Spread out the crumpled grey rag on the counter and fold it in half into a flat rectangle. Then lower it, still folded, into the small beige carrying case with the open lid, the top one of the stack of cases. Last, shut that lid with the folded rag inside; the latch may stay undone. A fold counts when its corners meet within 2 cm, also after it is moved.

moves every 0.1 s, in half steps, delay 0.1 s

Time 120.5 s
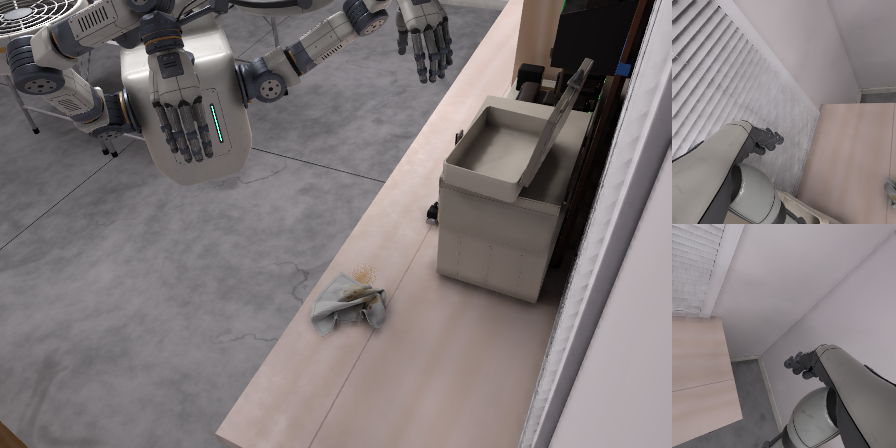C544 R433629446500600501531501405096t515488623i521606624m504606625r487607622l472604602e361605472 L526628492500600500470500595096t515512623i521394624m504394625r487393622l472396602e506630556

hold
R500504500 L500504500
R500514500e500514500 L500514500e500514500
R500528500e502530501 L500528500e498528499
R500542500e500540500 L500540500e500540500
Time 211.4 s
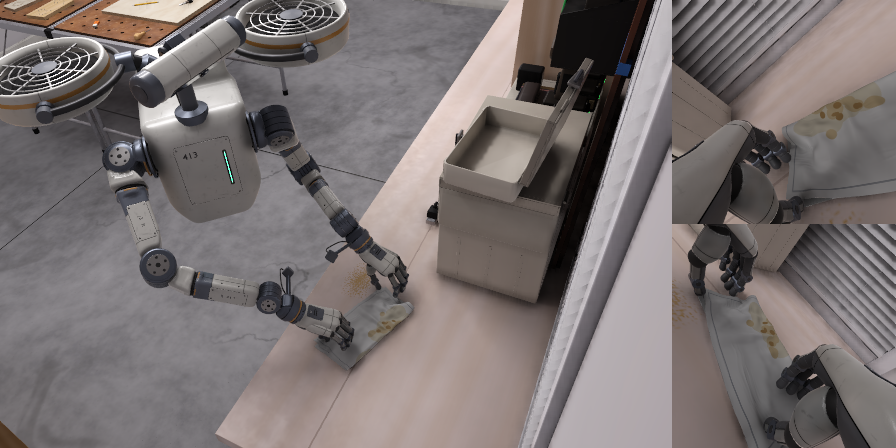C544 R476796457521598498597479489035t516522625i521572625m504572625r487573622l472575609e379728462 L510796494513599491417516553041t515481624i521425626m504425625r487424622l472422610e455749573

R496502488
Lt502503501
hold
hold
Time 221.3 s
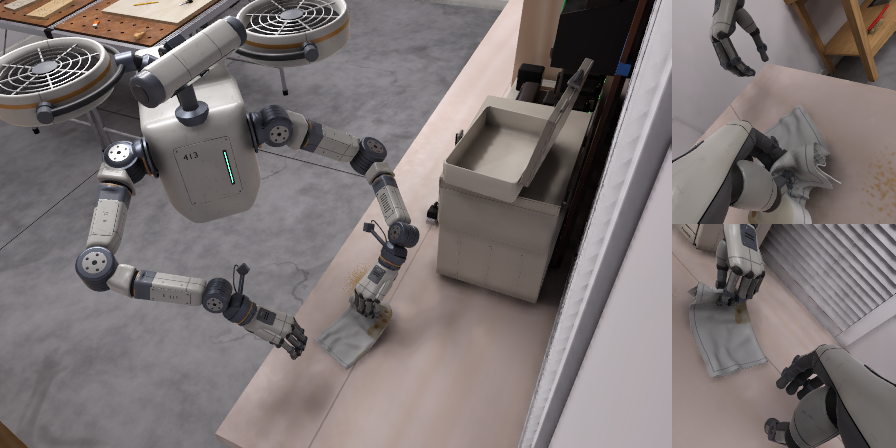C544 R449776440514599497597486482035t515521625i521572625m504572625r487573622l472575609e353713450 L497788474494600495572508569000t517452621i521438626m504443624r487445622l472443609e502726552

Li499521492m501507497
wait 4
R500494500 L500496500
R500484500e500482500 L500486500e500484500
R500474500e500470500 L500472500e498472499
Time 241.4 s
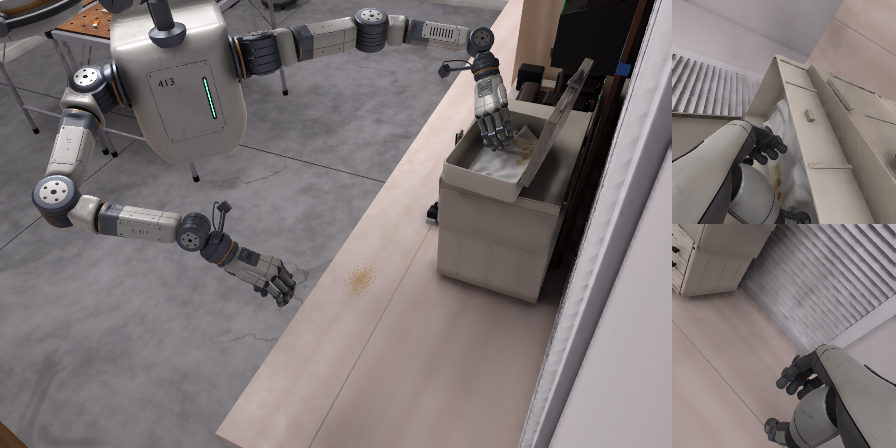C544 R449727440514599497597486482035t515521625i521572625m504572625r487573622l472575609e353664450 L581700528543588480534504594071t515497624i521410625m504410625r487410621l472408608e508646568

L500520500
L500514500
L500508500
hold
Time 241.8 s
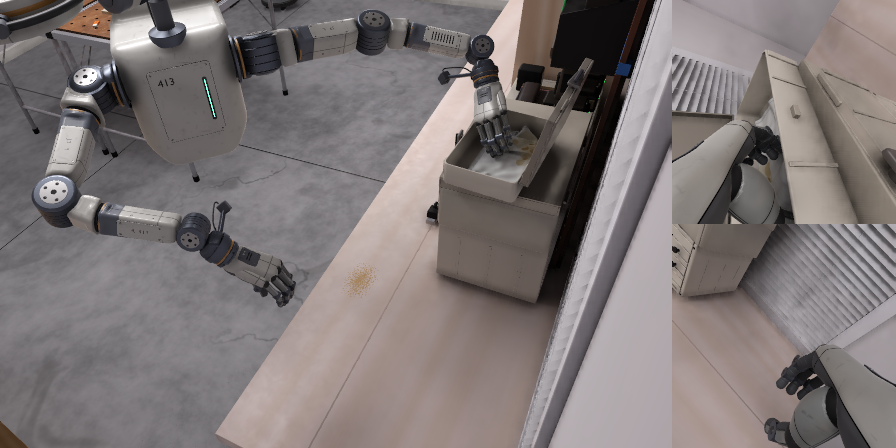C544 R449727440514599497597486482035t515521625i521572625m504572625r487573622l472575609e353664450 L581704528543588480535504594071t515497624i521410625m504410625r487410621l472408608e509647566

hold
Lt500500501
hold
L500502500t500511500i500489500m500489500r500490500l500492496
L502504501t501519497i500487500m500484500r500485500l500490495
Lt502519495i500490499
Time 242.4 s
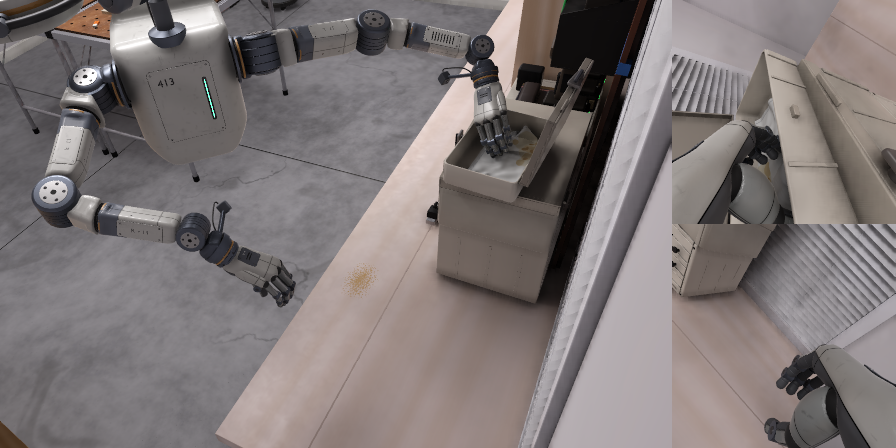C544 R449727440514599497597486482035t515521625i521572625m504572625r487573622l472575609e353664450 L581704528543588480534504594084t514503625i521403626m504404626r487404622l473405607e509647566

L503504499t502513495i500493498r500493500
L503502499t502507497i501494498l499494497
L504500500t501501499m500499500l499494497
Lt501497502i501497499l499495497
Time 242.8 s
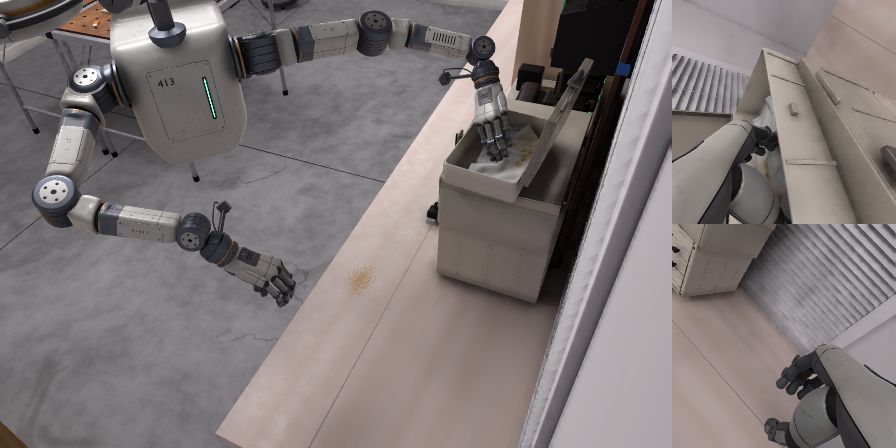C544 R449727440514599497597486482035t515521625i521572625m504572625r487573622l472575609e353664450 L582705528543588480534504594096t516519620i521393624m504394625r487393622l473399604e510646564

L504500498t500495503i500501501
L503502499502500501500t500493503
L503502499t500492502i499503501
L504502500t501493502
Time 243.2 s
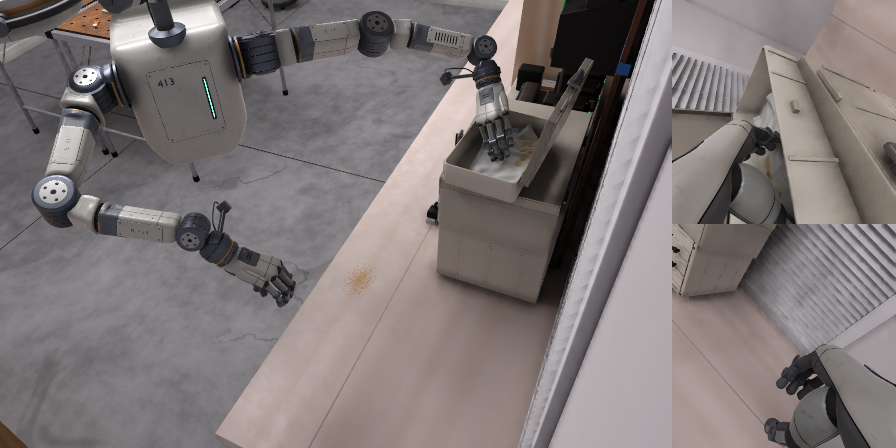C544 R449727440514599497597486482035t515521625i521572625m504572625r487573622l472575609e353664450 L582705528543588481534504594096t515515622i521393624m504394625r487393622l473399604e510646562

Lt501494502
L503502499500500500500
Lt502496501i501498499
L500496500i501497499
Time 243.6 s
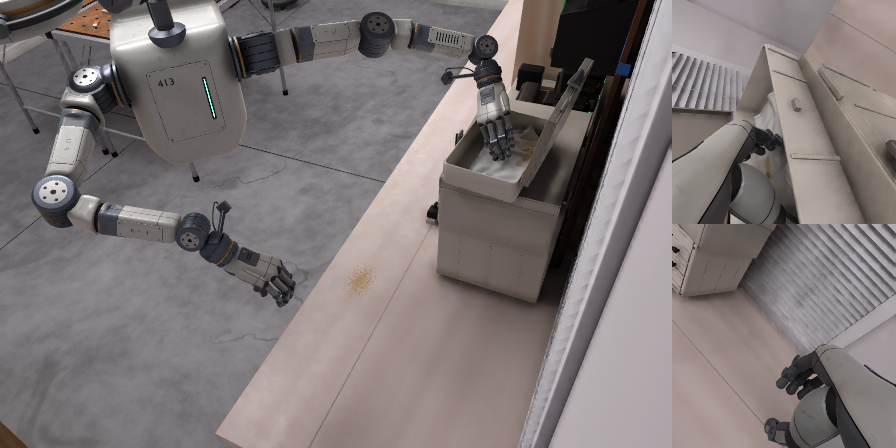C544 R449727440514599497597486482035t515521625i521572625m504572625r487573622l472575609e353664450 L583705528543588481534503594096t514509624i520396625m504394625r487393622l473399604e511646561

L500486500
L500474500t501501500
L498462499t499505499i500499500
L496450495500502500500t499504500i500501501m500501500r500502500l499498499
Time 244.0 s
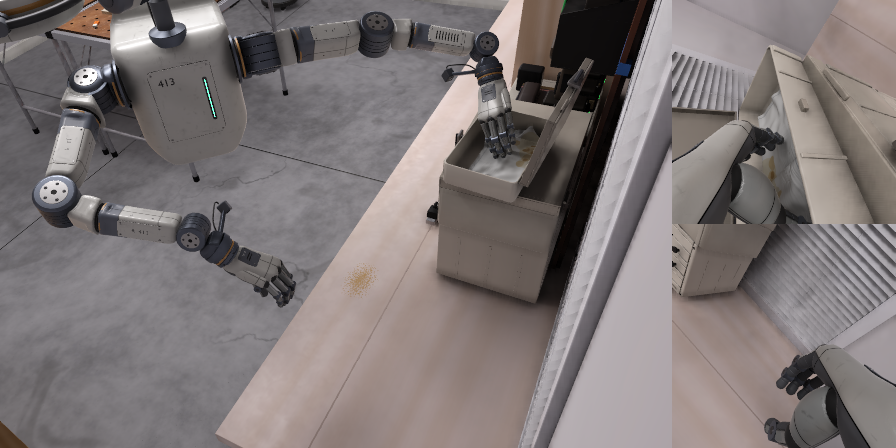C544 R449727440514599497597486482035t515521625i521572625m504572625r487573622l472575609e353664450 L583702528543588481534503594096t516507624i521394624m504394625r487393622l473399604e510646563

L493436489502502501500
L493424481t500498501i500503501m500503500r500503500l499499499
L494418475503498499500t500498501
L495418466503500499500t500496501m501500500r500503500l500501500
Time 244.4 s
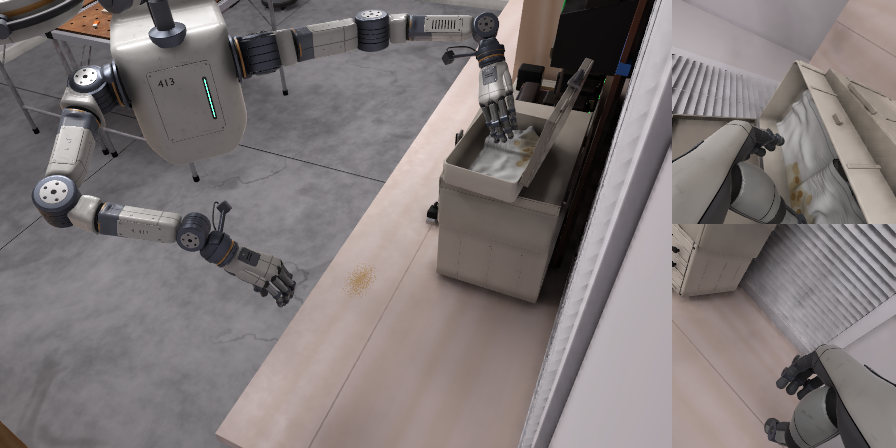C544 R449727440514599497597486482035t515521625i521572625m504572625r487573622l472575609e353664450 L582686525542589482535503594096t515510624i521398625m504396625r487396622l472400604e509644567

L498416458504502498500t500489502i500503501m500501500
L500422458t500498501i499500500r500503500l500499500
L502436463501502498500t500490502i500504501m500504500
L500460477t500503499i500500499m500504500
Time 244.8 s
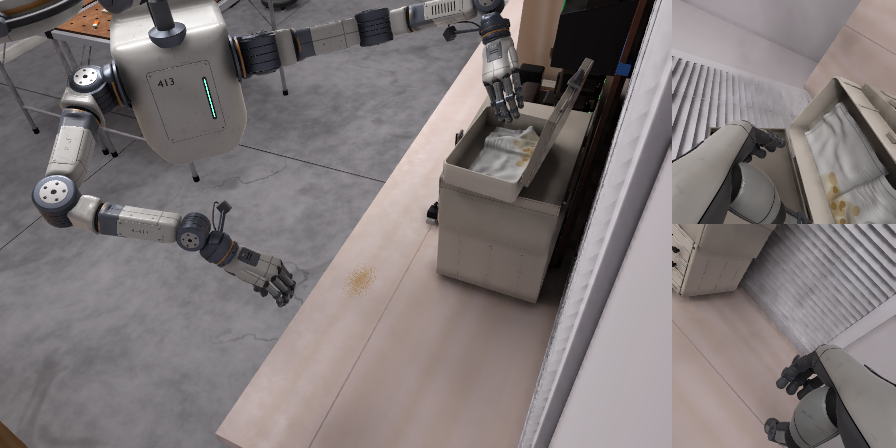C544 R449727440514599497597486482035t515521625i521572625m504572625r487573622l472575609e353664450 L581668517543589483536500593090t515503625i521400626m504397625r487399622l473402605e511640560

L500482488t500496500i501500500m500501500
L501496498t500487500i500504501m500504500
Lt500504499i500500499m500501500
Li500499499
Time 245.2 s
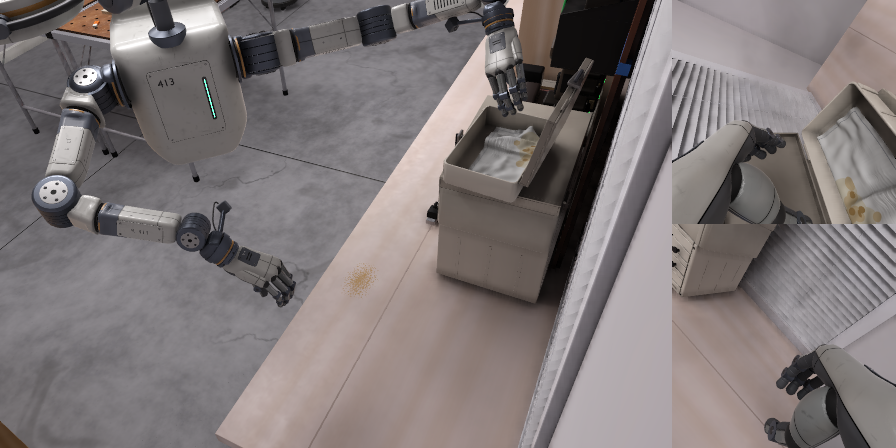C544 R449727440514599497597486482035t515521625i521572625m504572625r487573622l472575609e353664450 L581665515543589483536500593077t515494626i521403627m504401625r487400622l472401605e512639558

L500500496496496500500i500497499r500501500
L501498491490492501500
L502494489485486502500t499500500i500501500m500501500r500501500l500501500
L502492482478480501500t500499500
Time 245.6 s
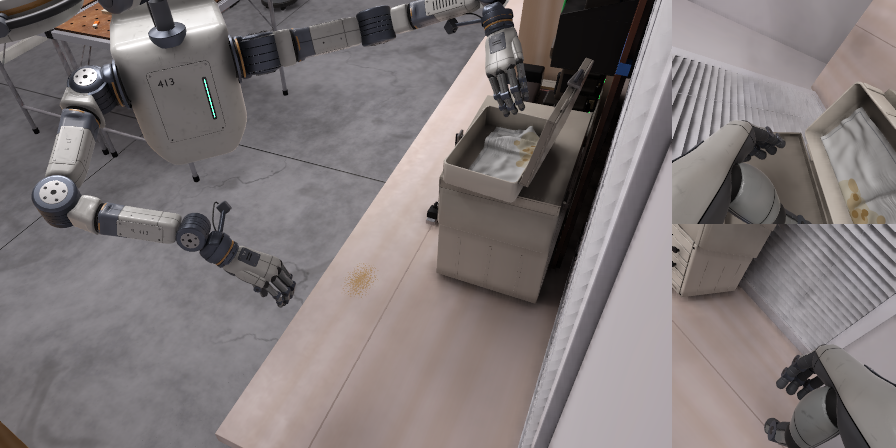C544 R449727440514599497597486482035t515521625i521572625m504572625r487573622l472575609e353664450 L581664513544588481532505595089t515505624i521401626m504401625r487401622l472401605e511641561

L501492479476478501500t500497500r500502500l500501501
L501492479475478503500t500491501i500503501m500502500
L501490479473476505500t500498500i500501500m500501500r500502500l500501501e487522528
L501490479475476503500t500493501i500505501m500503500e485524528
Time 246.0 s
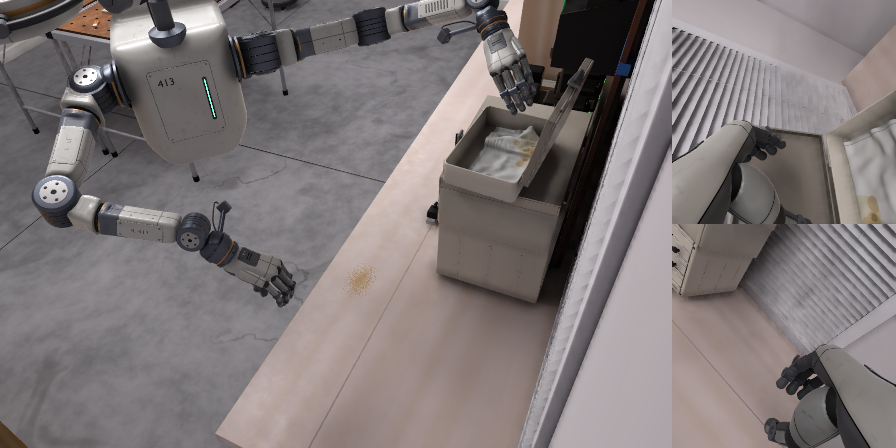C544 R449727440514599497597486482035t515521625i521572625m504572625r487573622l472575609e353664450 L582662509546585473515523596081t515499625i521403626m504403625r487403622l472402606e508645569

L501492479473478502500t500501500i500498500m500501500r500502500l500501501e486522526
L499492478475478503500t500495500i500501500m500502500r500501500
L499492478475478503500t500502499i500498499r500502500l500501501
L501492479475478503500t500494500i500503500m500503500r500501500
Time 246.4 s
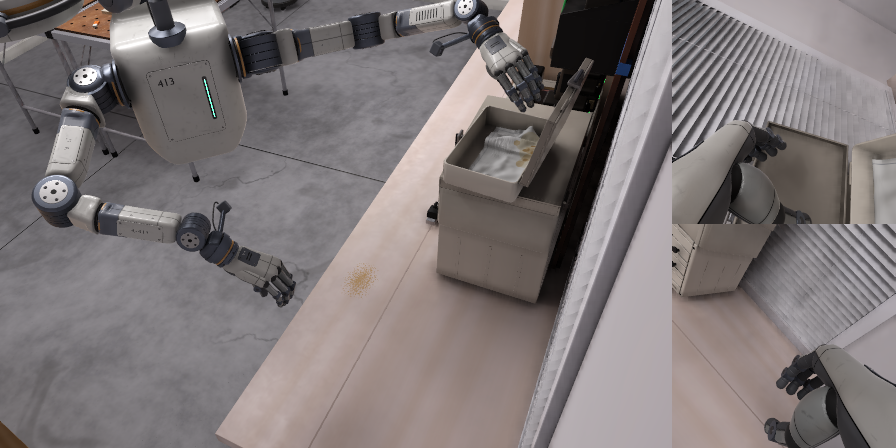C544 R449727440514599497597486482035t515521625i521572625m504572625r487573622l472575609e353664450 L582660504549580466500540592078t515497625i521404626m504404625r487404622l472403606e505648573

L501492479475476503500t500503500i500500499m499500500r500502500l500502501
L502492478475476503500t500497500i500501500m500502500r500501500
L502490478476478501500t500504499i500502499r500502500
L499492478475476503500t500499500i500501500r500501500
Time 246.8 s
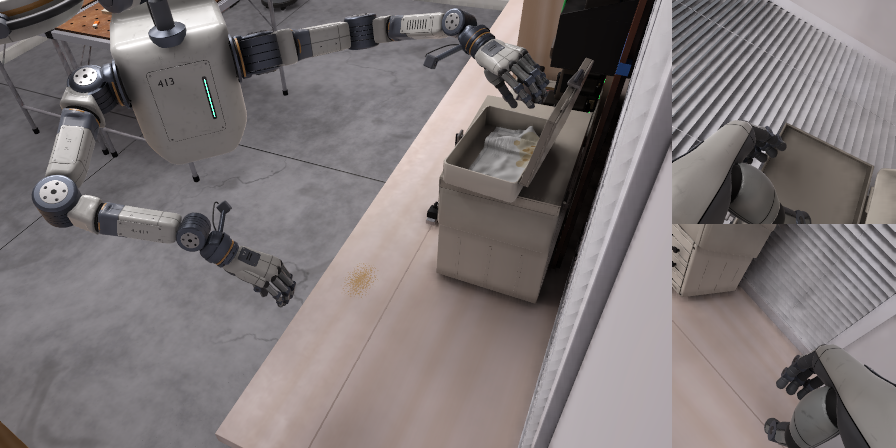C544 R449727440514599497597486482035t515521625i521572625m504572625r487573622l472575609e353664450 L582658499553574460483556581075t515496625i521405626m504406625r487406622l472406607e503650577

L500492481476478504500t500502500i500502500m500501500r500502500l500501500
L499492483480484502500t500501500m500501500r500501500
L501494484483486501500e500500500
L499494483482486503500t500500499r500501500l500501501
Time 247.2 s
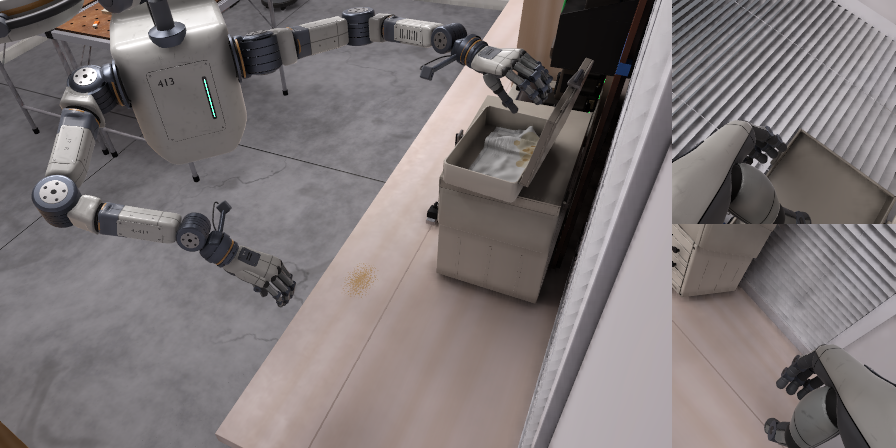C544 R449727440514599497597486482035t515521625i521572625m504572625r487573622l472575609e353664450 L582656495559568456469569566074t515497625i521408625m504408625r487408622l472407607e502648580

L499492483482484503500t500494500i500503500m500502500l500501501
L501492484480482502500t500499500i500501500m500501500r500502500
L503492481477478502500i500502500m500502500e502556475
L502492478476476504500t500501500l500501500e503552469
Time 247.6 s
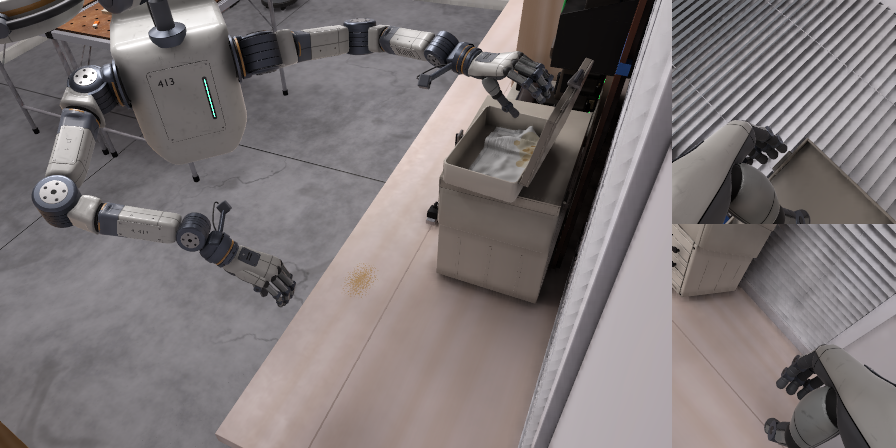C544 R449727440514599497597486482035t515521625i521572625m504572625r487573622l472575609e353664450 L583654491563563455460577550070t515495625i521409625m504409625r487409622l472407608e502659576

L500490481477480502500r500501500e503544469
L501490484483484501500e503530476
L501494491490490501500e504510486
hold
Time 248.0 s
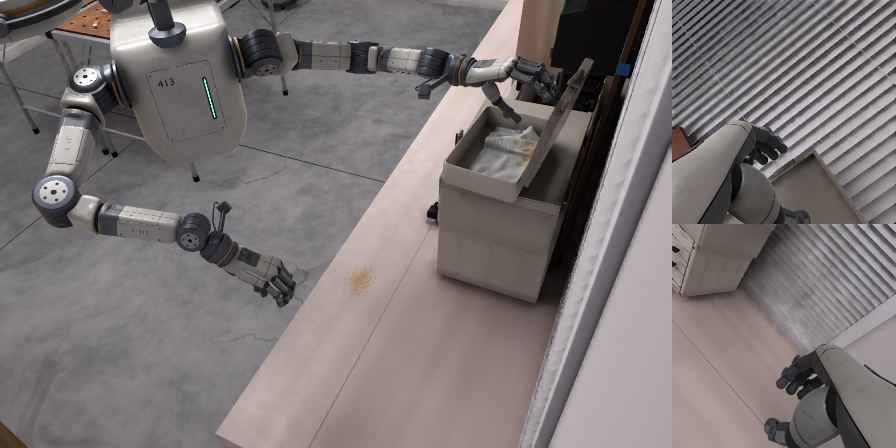C544 R449727440514599497597486482035t515521625i521572625m504572625r487573622l472575609e353664450 L583653487568558455453582534070t515495625i521410625m504410625r487410622l472408608e503665571

hold
hold
L514502492
L531504481e518470486
